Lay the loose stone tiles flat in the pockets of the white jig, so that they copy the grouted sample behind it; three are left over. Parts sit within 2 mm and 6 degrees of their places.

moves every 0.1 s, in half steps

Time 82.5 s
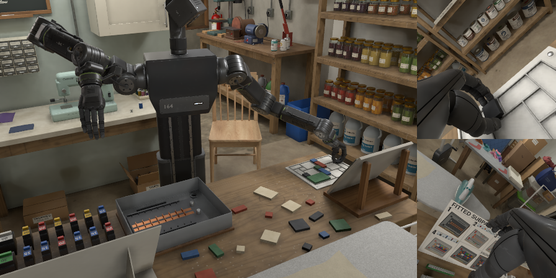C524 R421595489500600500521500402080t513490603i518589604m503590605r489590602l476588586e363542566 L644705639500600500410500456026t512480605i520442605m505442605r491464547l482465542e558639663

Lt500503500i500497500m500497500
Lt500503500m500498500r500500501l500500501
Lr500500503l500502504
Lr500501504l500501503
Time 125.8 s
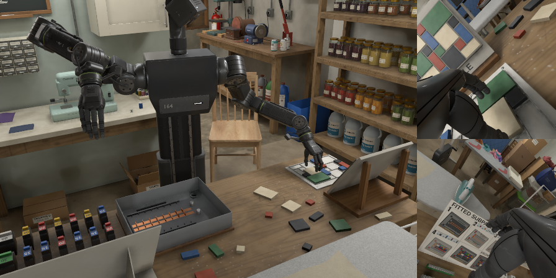C524 R420595490500600500521500402080t513490603i518589604m503590605r489590602l476588586e363542566 L607699615505599489457512589060t513498605i519426606m505426606r492466552l482467547e536636676

L468468395502490501500t500488500i500510500m500511500
L462474374502488501500t500490500m500505500r500500502e499544461
L457480365502486501500t500498500i500504500m500503500
L456484363502486501500t500497500
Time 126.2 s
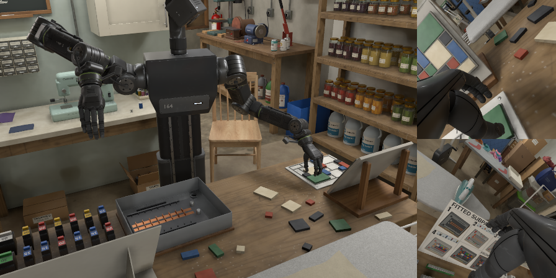C524 R420595489500600500521500402080t513490603i518589604m503590605r489590602l476588586e363542566 L601695596505600491451510587041t513489605i519435606m505434606r492466555l482467550e536641672

L456488363502486501500i500502499m500503499l501500499
L456490363502486501500t500493499i500505499m500505499r500500498l501500498
L458492362502486501500t500499500i501500500m501500500r500500501l501500500
L458492360502486501500r500500501l500500501e497562388
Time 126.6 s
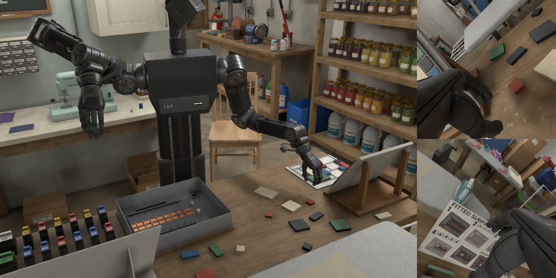C524 R420595489500600500521500402080t513490603i518589604m503590605r489590602l476588586e363542566 L594694574504600493445508583035t513485605i520437605m505437605r492466555l483467550e535653657

L458494362502484501500r500500501e506550390
L456496363502486501500i500499500m500499500
L456498363502486501500e511534387
L456498363502486501500e515528385
